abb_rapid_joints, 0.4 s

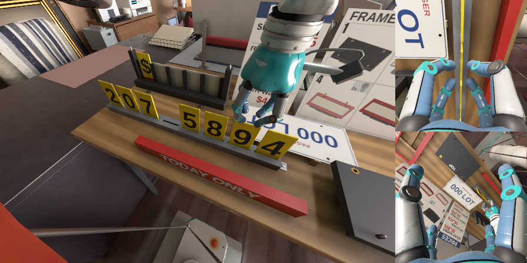R joints 133 86 -98 115 -51 98 144, 329 -300 496, 0 0 -100, 0 100 0, 126, tips 0 -73 123, 72 0 123, 0 72 123, -72 0 123. L joints 66 19 -69 96 -113 94 -48, 375 11 136, 0 1 -100, -70 -72 0, 28, tips 0 21 123, 20 0 123, 0 -20 123, -21 0 123. Torso joints 553. Base. Head 24 50. Camera 147 31 322, 59 26 -77, 41 -91 0
T_ROB_R: MoveAbsJ [132.6,86.1,-98.2,115.4,-50.9,97.7,143.6], vmax, fine, tool0;
T_ROB_R: g_MoveTo 126.1;
T_ROB_R: Set_thumb [0.0,-72.6,123.2];
T_ROB_R: Set_index [72.4,0.0,123.3];
T_ROB_R: Set_middle [0.0,72.4,123.3];
T_ROB_R: Set_ring [-72.4,0.0,123.3];
T_ROB_L: MoveAbsJ [65.9,18.5,-69.3,96.2,-112.5,94.2,-47.9], vmax, fine, tool0;
T_ROB_L: g_MoveTo 28.2;
T_ROB_L: Set_thumb [0.0,21.2,122.8];
T_ROB_L: Set_index [20.5,0.0,123.2];
T_ROB_L: Set_middle [0.0,-20.3,122.7];
T_ROB_L: Set_ring [-20.7,0.0,123.1];
Set_torso [553.0];
Set_base [0.0,0.0,0.0];
Set_head [24.0,50.0];

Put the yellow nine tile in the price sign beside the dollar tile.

T_ROB_L: MoveAbsJ [65.5,18.3,-69.8,95.9,-113.1,93.5,-48.0], vmax, fine, tool0;
T_ROB_L: g_MoveTo 25.7;
T_ROB_L: Set_thumb [0.0,20.2,122.8];
T_ROB_L: Set_index [17.5,0.0,122.2];
T_ROB_L: Set_middle [0.0,-18.3,122.7];
T_ROB_L: Set_ring [-17.7,0.0,122.1];
Set_base [0.1,0.0,0.0];
